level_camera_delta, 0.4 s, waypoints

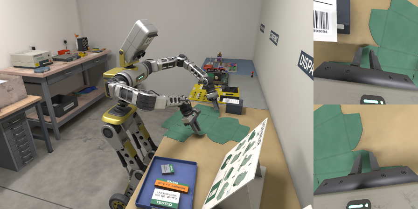R 232 672 1081, 47 87 -12, -54 18 -82, 22. L 424 672 1376, 31 87 -39, -54 -18 -82, 22. Base. Camera 1538, -1 42 91, 100 2 0

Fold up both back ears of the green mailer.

R498524498506500495500 L501523502494500504499 B500500500
